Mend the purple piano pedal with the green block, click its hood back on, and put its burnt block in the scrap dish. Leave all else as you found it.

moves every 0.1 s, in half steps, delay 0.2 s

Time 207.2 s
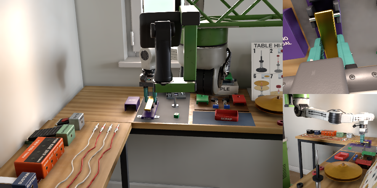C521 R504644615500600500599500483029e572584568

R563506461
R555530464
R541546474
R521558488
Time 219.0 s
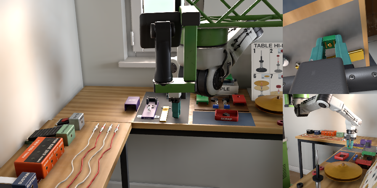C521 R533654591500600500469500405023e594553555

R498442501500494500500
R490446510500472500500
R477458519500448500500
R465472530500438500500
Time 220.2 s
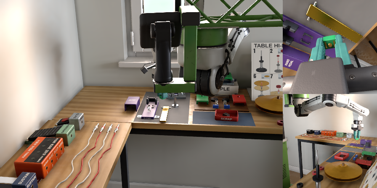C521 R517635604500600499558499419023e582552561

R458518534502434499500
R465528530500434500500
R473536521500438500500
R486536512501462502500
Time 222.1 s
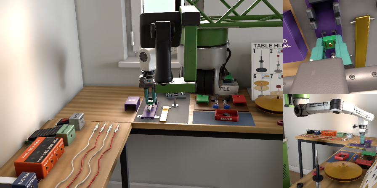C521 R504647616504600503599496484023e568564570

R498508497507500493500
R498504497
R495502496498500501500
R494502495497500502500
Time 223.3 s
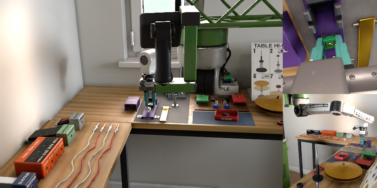C521 R504651615501600500599499483023e568567570

hold
hold
hold
R500502500
hold
hold
R500502500500500500520
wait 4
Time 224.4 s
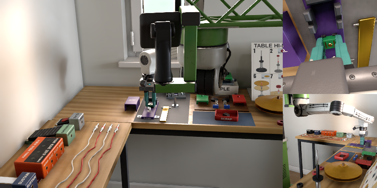C521 R504651615500600500599500483023e568567570

hold
hold
hold
R500486500
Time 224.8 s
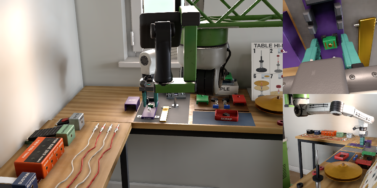C521 R504651615500600500599500483043e568568570

R500460500
R514454493
R536472478
R553496468
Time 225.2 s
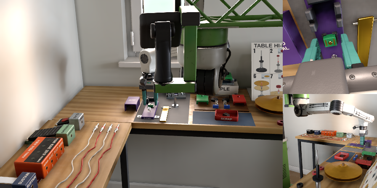C521 R504648616500600500599500483043e569565569

R561514462
R558522464
R548524471
R531520481
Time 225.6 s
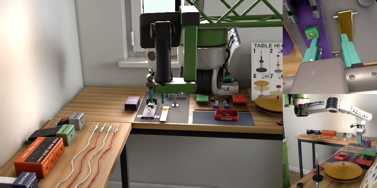C521 R514646609500600501599500483043e579562565

hold
hold
hold
hold
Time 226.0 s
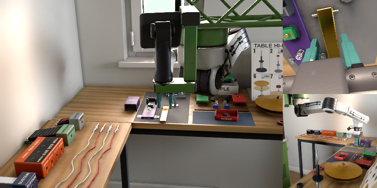C521 R521649605500600500599500483043e586563562

R500510500
R500522500
R500524500
R500518500
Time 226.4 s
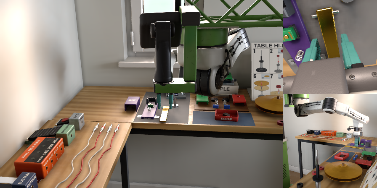C521 R521651605500600500599500483043e585563562

R500514500
R500512500500500500476
hold
R499502498
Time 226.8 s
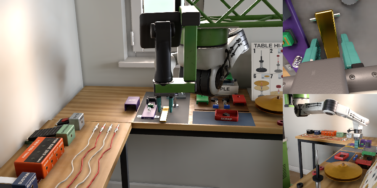C521 R521655605500600500599500483043e585566562

hold
hold
hold
R502500499
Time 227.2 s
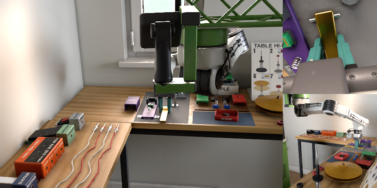C521 R521656605500600500599500483029e585567562

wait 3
R500482500
R500460500
R500444500
R497440502
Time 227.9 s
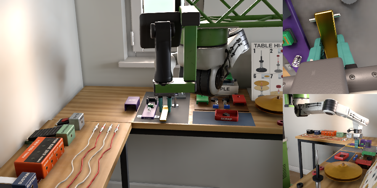C521 R521653605500600500599500483029e585566562

R476446514
R453460528
R439480538
R437496539
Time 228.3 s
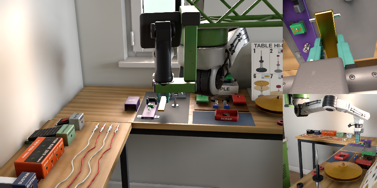C521 R517642607500600500599500483029e584559562

R447512532
R463520521
R482518510
hold
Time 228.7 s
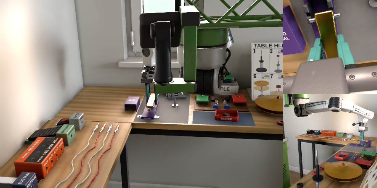C521 R505642615500600500599500483029e572561568

hold
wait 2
R500508500
R500516500
R500518500
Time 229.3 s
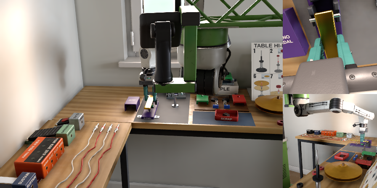C521 R504644615500600500599500483029e569563569

R500514500
R500508500
hold
hold
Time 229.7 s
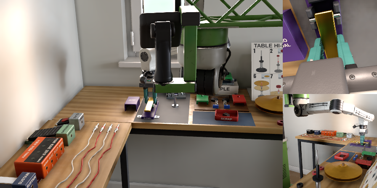C521 R504647615500600500599500483029e569565569

R500502500498500501514
hold
hold
hold
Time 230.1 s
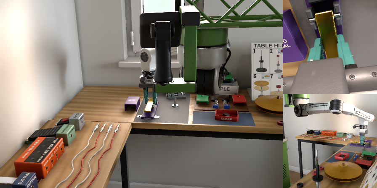C521 R504647615500600500599500483029e569565569

hold
hold
hold
hold
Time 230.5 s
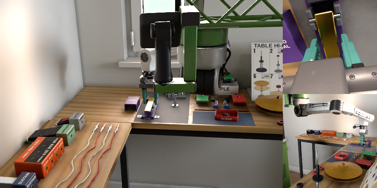C521 R504648615500600500599500483043e569566569

R500490500
R500476500
R485468503500500500532
R455472509
R428484516
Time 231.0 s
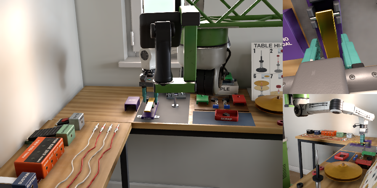C521 R504645616500600500599500483043e569564569

R417496521
R423504519
R437508515
R458506510502500499500
